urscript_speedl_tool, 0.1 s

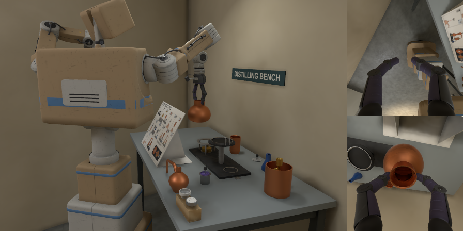R 139 225 1468, 0 100 0, -41 0 91, 51, tips 0 -39 146, 0 29 146. L -477 174 1580, 0 100 0, 97 0 -25, 26, tips 0 22 146, 0 -21 147. Base. Camera 525, 0 21 98, 100 1 0

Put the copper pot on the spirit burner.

speedl(in_tool([-0.085, -0.089, 0.161, 0.00, 0.00, 0.00]), a=5) # right
rq_move(182) # right
set_thumb([0.000, 0.000, 0.000]) # right
set_index([0.000, 0.000, 0.000]) # right
speedl(in_tool([0.000, 0.004, -0.001, 0.00, 0.00, 0.00]), a=5) # left
rq_move(202) # left
set_thumb([0.000, 0.000, 0.000]) # left
set_index([0.000, 0.000, 0.000]) # left
set_base([0.000, 0.000, 0.00])
